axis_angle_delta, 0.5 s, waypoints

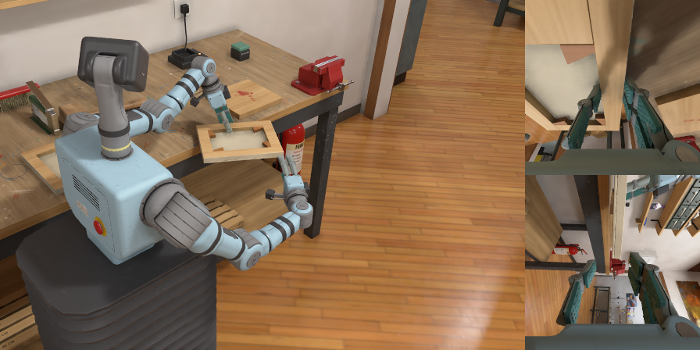R 598 28 18, 55 84 -1, -2 2 100, 54. L 598 314 44, 29 -17 -94, 51 86 0, 35. Camera -447 -918 1005, 57 57 -59, 73 -68 5

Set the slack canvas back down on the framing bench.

right position: 0.6 -1.1 0.3; rotation: 0.32 -0.59 -0.74 1.1
left position: -4.3 9.7 1.2; rotation: -0.04 -0.01 1.00 7.2; gripper: 0.0
